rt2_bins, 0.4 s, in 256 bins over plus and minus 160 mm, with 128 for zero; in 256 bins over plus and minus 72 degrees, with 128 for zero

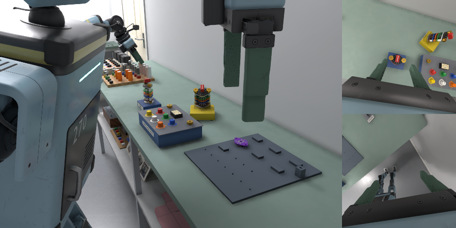R 397 -312 441, 0 0 -100, 0 -100 0, 110. L 131 785 264, 46 20 -86, 40 -92 1, 60. Base. Camera 325 -639 547, -3 93 -37, 100 2 -4

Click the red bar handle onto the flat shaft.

1 128 128 128 128 128 128 0 128 128 128 128 128 128 115 128 128 128
